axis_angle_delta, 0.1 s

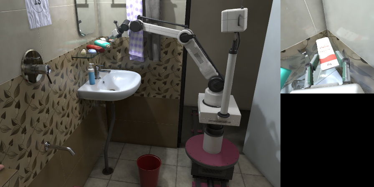R 988 -217 1183, 75 -36 -56, -44 -90 0, 57. Base. Camera 296 1839 1567, 18 -90 -40, -98 -19 -1

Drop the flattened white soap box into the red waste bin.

position: -0.6 0.3 2.2; rotation: -0.45 -0.89 0.09 0.1; gripper: 5.2
base: 0.0 0.0 0.0
